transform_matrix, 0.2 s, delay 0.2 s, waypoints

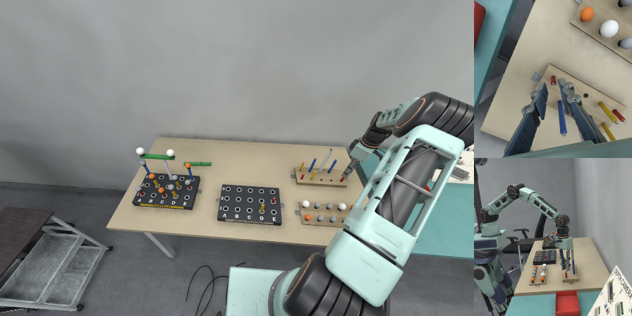R 550 -338 93, 0 0 -100, -70 72 0, 25. Base. Camera -1 141 758, 67 5 -74, 7 -100 0
matrix: -0.718 -0.696 -0.004 0.550 -0.696 0.718 0.002 -0.338 0.001 0.005 -1.000 0.093; gripper: 0.025
base: 0.000 0.000 0.000

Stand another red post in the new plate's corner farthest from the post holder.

matrix: -0.720 -0.694 -0.003 0.550 -0.694 0.720 0.007 -0.336 -0.003 0.008 -1.000 0.062
base: 0.000 0.000 -0.001
